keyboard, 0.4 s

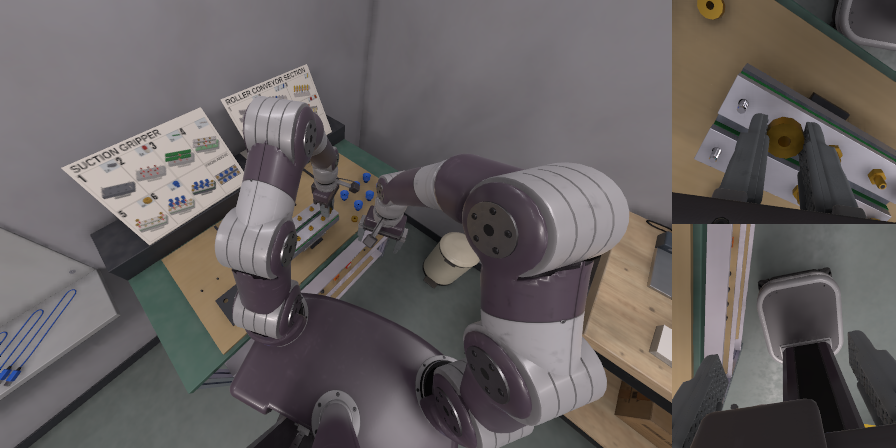R 124 568 317, 0 100 0, 92 0 -38, 94. L -29 622 474, 0 100 -1, -40 -1 -92, 26. Base. Camera 1630, 0 83 55, 100 0 0

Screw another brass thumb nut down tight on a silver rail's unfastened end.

L> d5 f7 w19 q44 x26
